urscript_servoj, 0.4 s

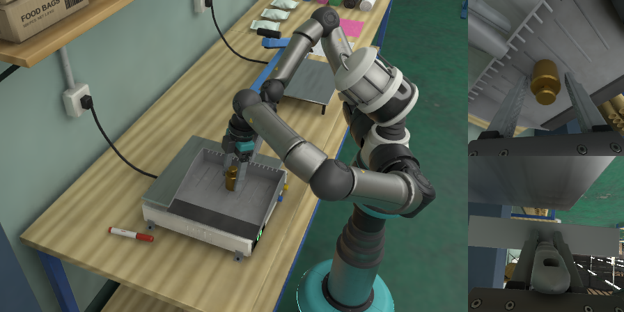R joints -19 144 20 129 57 13 65, 402 -22 204, 44 75 -49, -87 50 0, 22. L joints 121 21 -96 81 108 -98 80, 449 55 210, 16 6 -99, -35 94 0, 55. Torso joints 151. Camera 558 938 1042, -10 -76 -65, -99 12 1
servoj([-0.3257, 2.5106, 0.3510, 2.2461, 0.9899, 0.2342, 1.1383]) # right
rq_move(185) # right
servoj([2.1106, 0.3684, -1.6697, 1.4161, 1.8806, -1.7191, 1.3931]) # left
rq_move(79) # left
set_torso([0.151])

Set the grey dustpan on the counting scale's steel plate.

servoj([-0.3298, 2.4654, 0.3470, 2.2509, 0.9724, 0.2314, 1.1213]) # right
rq_move(255) # right
servoj([2.2755, 0.3562, -1.6740, 1.3186, 2.0073, -1.8332, 1.3279]) # left
set_torso([0.152])
